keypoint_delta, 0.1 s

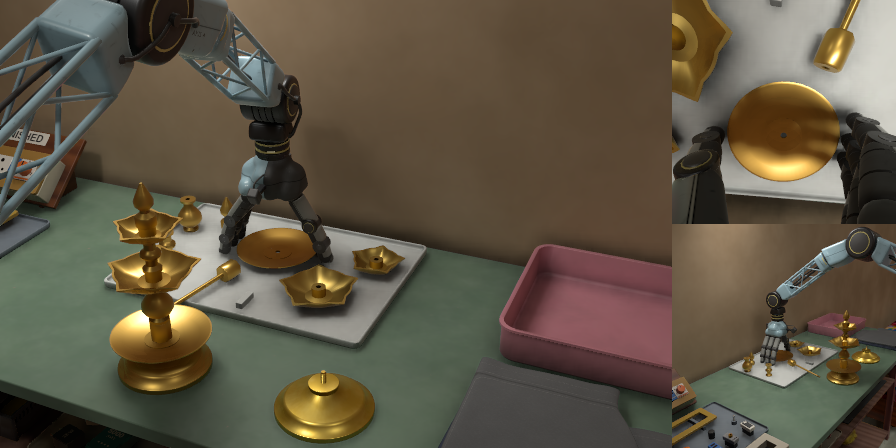R -121 753 1365, -1 100 0, -94 -1 34, 152, tips 0 -93 176, 30 90 178, 0 90 178, -30 90 178. Base. Camera 780, -1 46 89, 100 2 0

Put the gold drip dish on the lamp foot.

R500501500499501499500500501t500504500i500496500m500496500r500496500 B500500500
